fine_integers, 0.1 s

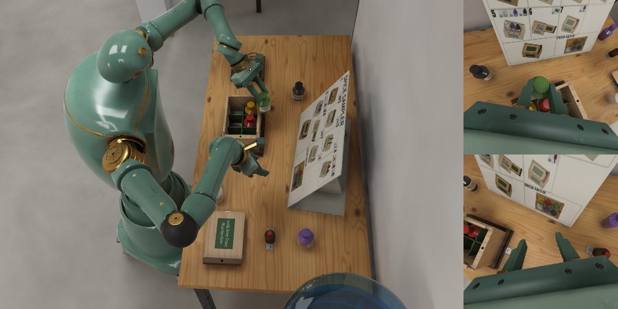R 471 -186 1017, 49 22 -84, 42 -91 1, 58. L 501 97 1040, 48 -38 -79, -63 -77 -1, 29. Base. Camera 441 -973 2264, -4 56 -83, 100 -5 -8
47078,-18591,101681,-28371,-6337,-8352,5767,50070,9721,104000,26229,-9393,9020,2882,0,0,0

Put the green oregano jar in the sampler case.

47081,-18615,101688,-28373,-6331,-8361,5767,45209,6816,103936,25257,-10849,8658,0,4,-20,-1
